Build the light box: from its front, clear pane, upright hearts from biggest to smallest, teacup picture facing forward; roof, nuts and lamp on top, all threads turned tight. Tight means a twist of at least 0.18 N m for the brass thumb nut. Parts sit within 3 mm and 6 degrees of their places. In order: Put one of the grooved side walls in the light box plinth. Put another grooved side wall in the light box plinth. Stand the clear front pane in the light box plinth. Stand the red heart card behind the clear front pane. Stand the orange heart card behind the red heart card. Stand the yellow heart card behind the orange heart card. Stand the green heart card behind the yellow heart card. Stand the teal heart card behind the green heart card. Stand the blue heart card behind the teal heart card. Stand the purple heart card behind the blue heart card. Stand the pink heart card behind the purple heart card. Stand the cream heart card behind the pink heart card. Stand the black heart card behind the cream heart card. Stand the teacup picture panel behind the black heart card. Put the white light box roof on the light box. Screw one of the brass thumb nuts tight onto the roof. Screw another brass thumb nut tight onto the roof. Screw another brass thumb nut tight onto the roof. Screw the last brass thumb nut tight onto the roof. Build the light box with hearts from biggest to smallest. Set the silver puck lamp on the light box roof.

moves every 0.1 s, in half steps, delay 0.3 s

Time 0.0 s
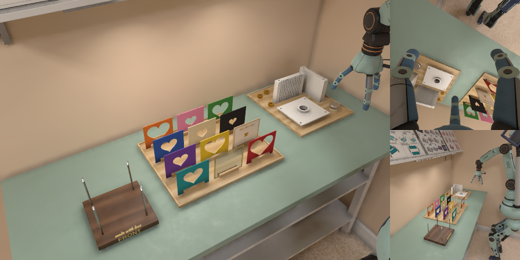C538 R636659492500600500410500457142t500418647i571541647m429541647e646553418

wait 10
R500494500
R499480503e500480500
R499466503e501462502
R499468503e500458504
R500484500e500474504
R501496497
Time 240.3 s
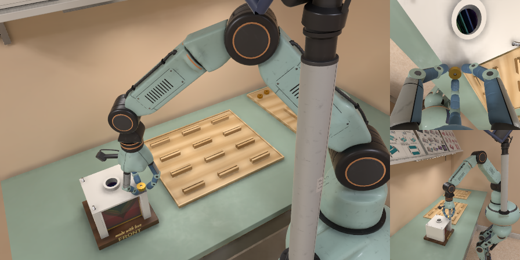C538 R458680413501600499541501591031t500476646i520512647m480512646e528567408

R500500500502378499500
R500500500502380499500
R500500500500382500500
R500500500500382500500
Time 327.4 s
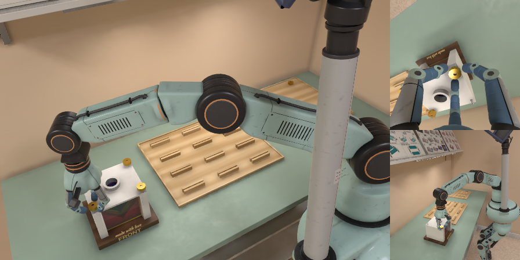C538 R427679396500600500406500535033t500476647i521513647m479512646e512601398

R500500500502382499500
R500500500500380500500
R500500500500380500500
R500500500502382499500
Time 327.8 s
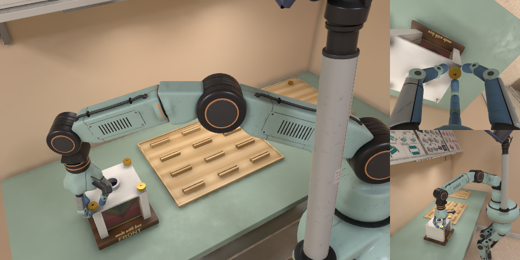C538 R427679396500600501421500439033t500476647i521513647m479512646e513601398

R500500500502380499500
R500500500500380500500
R500500500500380500500
R500500500502380499500
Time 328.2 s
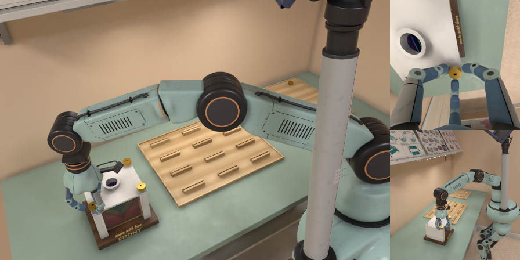C538 R427679396499600501498501400033t500476647i521513647m479512646e513600398

R500500500502380499500
R500500500500380500500
R500500500500402500500
R500500500500448500500
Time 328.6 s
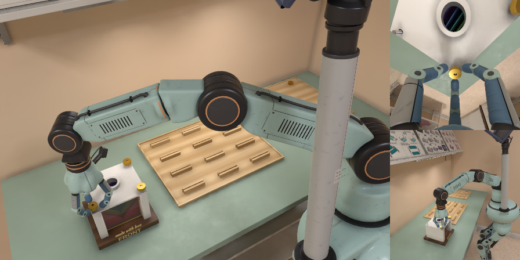C538 R427679396499600500569501428033t500476647i521513647m479512646e513600399

hold
hold
Rt500505500i496497500m503498501
hold
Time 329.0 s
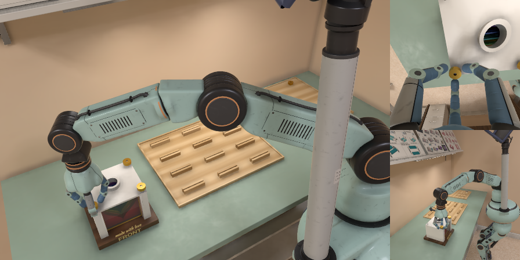C538 R427679396499600500599501487033t500476647i521513647m479512646e513600399

R500502500500504500500t500505500i495497500m504498500
R500502500500512500500t500505500i495497500m505497500
R502502499500524500500t500501500i495497500m505497500
R502500499500556500500i499500500m505497500
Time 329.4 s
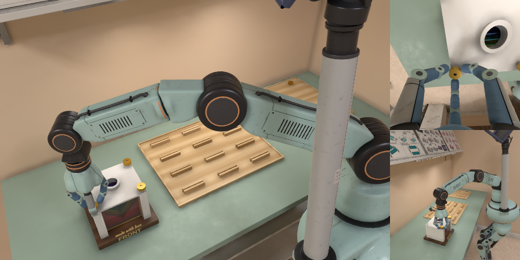C538 R427679396499600500599501487027t500479647i519511647m480511647e513600399

R500500500500588500500t500504498i495498498m504498498
R500502500500602500500t500509496i490496495m508495495
R500502500500604500500t500512495i485494492m512492492
R500500500500604500500m511491493
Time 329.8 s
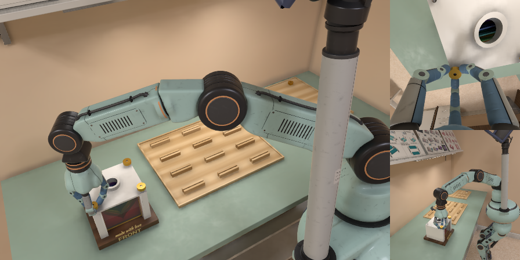C538 R427679396499600500590501456022t500480647i517508648m484510648e513600399

R500500500498604501500
R499500498498606501500
R499498498500608500500
R499498498500608500500
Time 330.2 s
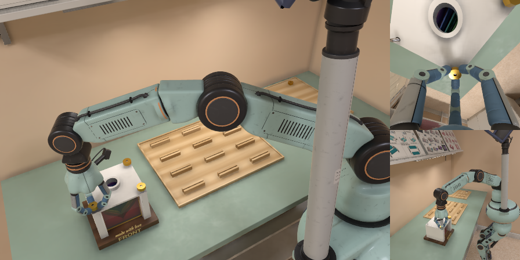C538 R427680396499600501542501409019t500483646i516508647m485510647e513600398

R500500500500606500500
R498498501500606500500
R498498501498606501500
R500498500498606501500i486496494
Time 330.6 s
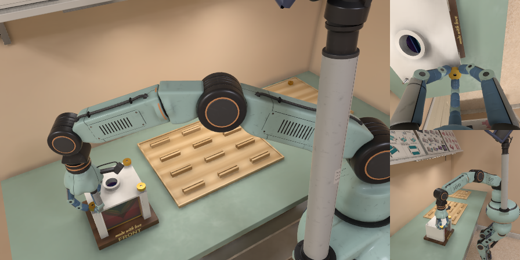C538 R428680396500600501455501410019t500483646i516508646m485509647e513601398

R501498502500606500500
R501500502500606500500
R501498502501606502500
R501498502501604502500m511490493
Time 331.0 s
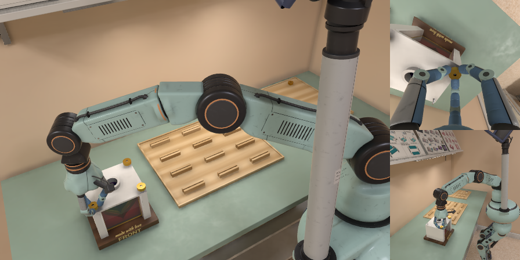C538 R428680396501600500405501468019t500483646i515508646m484509647e512602398

R501498502498606501500
R501498502498608501500
R501498502500608500500
R501498502500604500500
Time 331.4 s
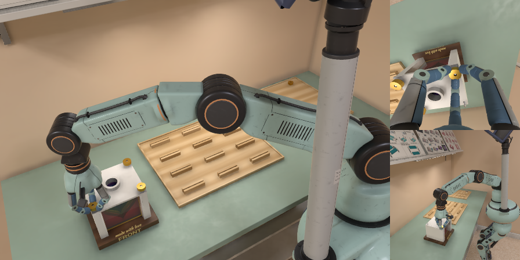C538 R428680396501600501407500536019t500483646i516508647m484510647e512601398

R501498502500604500500
R501498502500606500500
R501498502500608500500
R502498499500608500500
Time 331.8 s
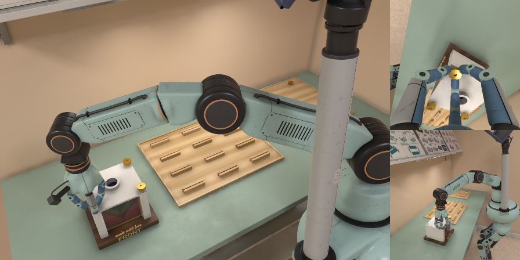C538 R427680396501600500469500595019t500483646i515508647m484509647e512602398

R502498499500606500500
R502498499500606500500
R502498499500606500500
R502498499500606500500
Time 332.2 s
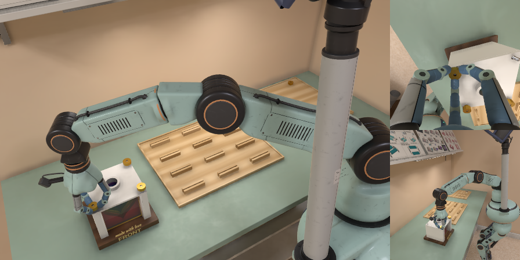C538 R427680396501600499538500592019t500483646i515508647m484509647e512602399

R502498499500582500500
R502498499500540500500
hold
R501498497
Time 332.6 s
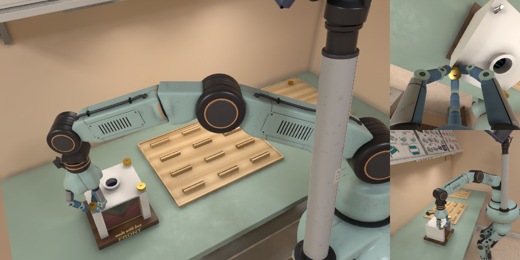C538 R427680396500600499593500538019t500483646i515508647m484509647e512601399

hold
Rt500505498i493498497m506495497
Rt500499500i499500500m500499500
R501498497500492500500t500498500i502501500m498501500
R501498497500482500500t500496500i503502500m496502500
R501500497500454500500t500495499i505503499m495503499
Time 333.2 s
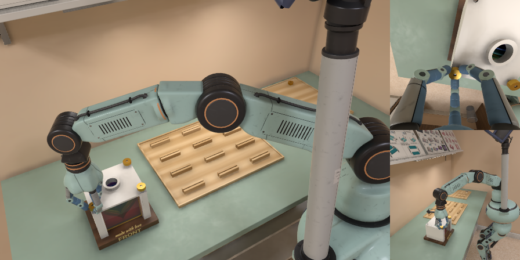C538 R427680396500600500598500521021t500482647i516509647m484509647e512601399

R500500500500416500500t500495500i505503499m496502500
R500500500500388500500t500497500i503502500
R500500500500382500500i501501500
R500500500500380500500
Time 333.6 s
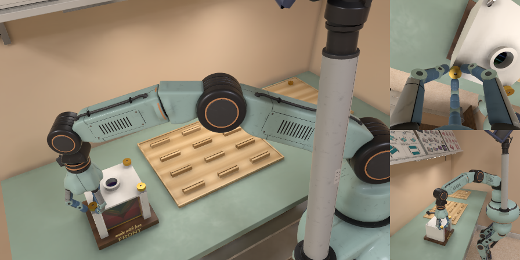C538 R427679396500600500589500545029t500477646i519511647m480511646e513601398

R500500500500380500500
R500502500500382500500
R500502500500380500500
R500500500500380500500
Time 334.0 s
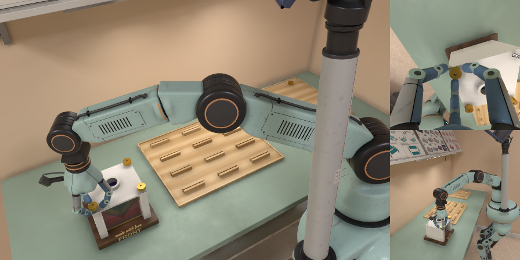C538 R427679396500600499511501599033t500476647i522512647m479512647e512601398

R500500500502380499500
R500500500502380499500
R500500500499380498500
R500500500499382498500
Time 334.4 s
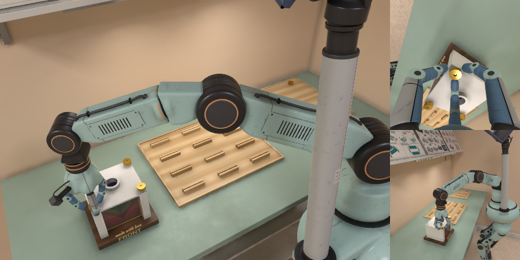C538 R427680396500600500438500578033t500476647i522512647m479512647e512601398

R500500500500380500500
R500500500500380500500
R500500500500380500500
R500500500500380500500
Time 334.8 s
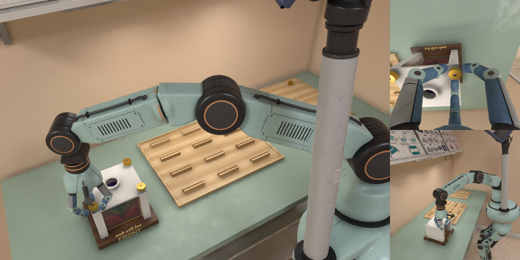C538 R427680396501600500400501500033t500476647i522512647m479512647e512602398

R500500500502380499500
R502500499502380499500
R502500499500380500500
R500500500500380500500
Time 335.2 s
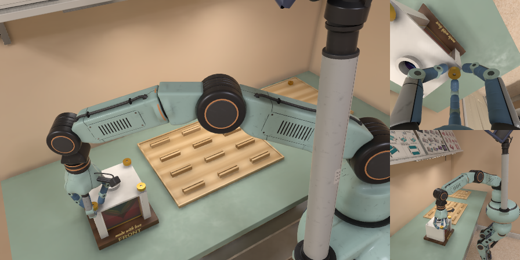C538 R427680396500600500438500422033t500476647i522512647m479512647e512601398

R498500501500382500500
R500502500500380500500
R500500500500380500500
R500500500500380500500
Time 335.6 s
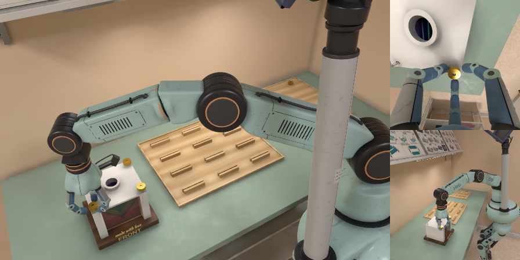C538 R428680396500600501522501402033t500476647i522512647m479512647e513600398

R500502500500380500500
R500500500500406500500
R500500500500454500500
hold
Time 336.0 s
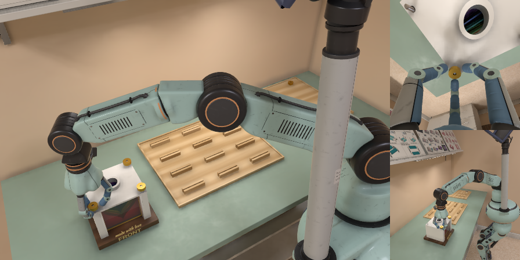C538 R427680396500600500594500467033t500476647i522512647m479512647e513601399

hold
hold
Rt500505500i496498500m505498500
R500498500
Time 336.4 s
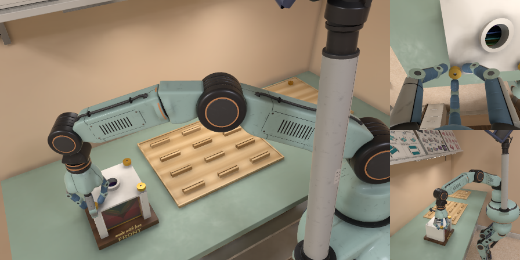C538 R427680396500600499599500487033t500476647i522512647m479512647e513601399

R500498500500508500500t500505500i496498500m505498500
R500500500500518500500t500505500i496498500m505497500
R500500500500542500500t500505500i496498500m505497500
R500500500500576500500t500500499i496497500m505497500
R500500500500598500500t500504498i495498498m504497498
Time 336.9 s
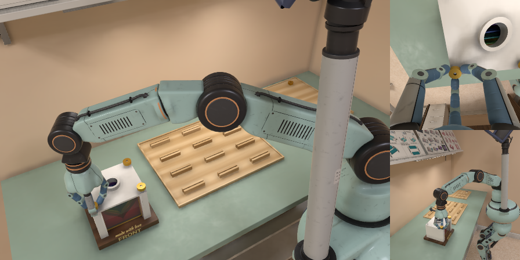C538 R427680396500600499598500480023t500481647i518510647m483510647e513600399

R501502502500604500500t500508496i491495495m508495495
R501500502500608500500t500512495i487494493m512493492
R500500500500606500500
R500500500500606500500m512493493
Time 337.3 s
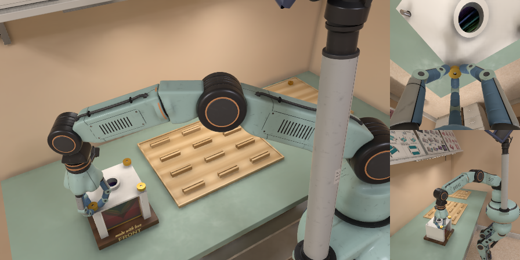C538 R427679396499600500573500431021t500481647i517509647m485509648e513600398

R502498499500606500500
R502498499500604500500
R499498498500608500500
R499498498500606500500
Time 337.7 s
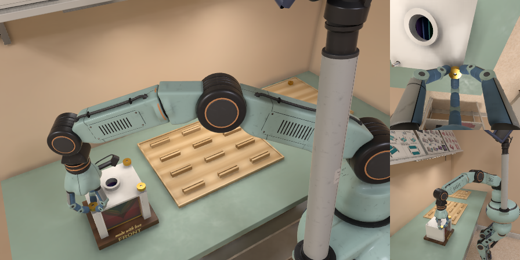C538 R427680396500600501502501400020t500482646i516509646m485509646e513601398

R499498498500606500500
R499498498500606500500
R499498498500606500500
R499498498499606503500
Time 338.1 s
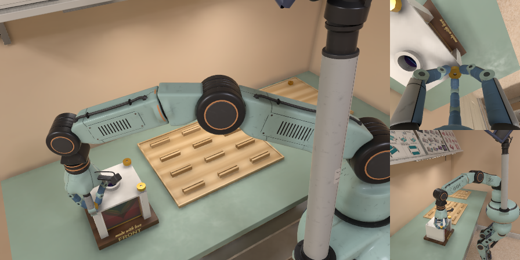C538 R427680396501600501423501436020t500482647i516509646m485508646e512602398

R499498498499608503500
R499498498500606500500
R499498498500606500500
R499498498500606500500
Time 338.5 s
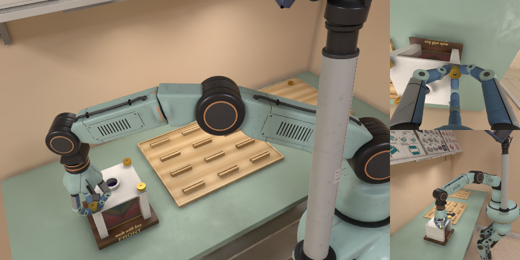C538 R427680396501600501400501500020t500482647i516509646m485508646e512603398

R499498498499606503500
R497498499499604503500
R497498499500604500500
R497498499500606500500i490493494
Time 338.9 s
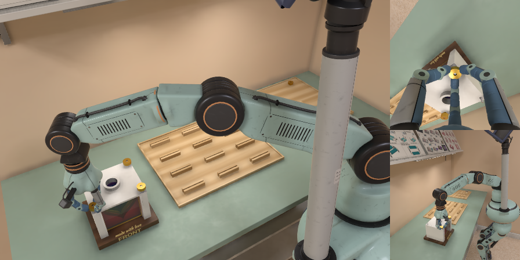C538 R427680396502600500430501571020t500482646i516509646m485508646e512603398

R498498501500606500500
R498498501500606500500
R498498501501608502500
R498498501501606502500
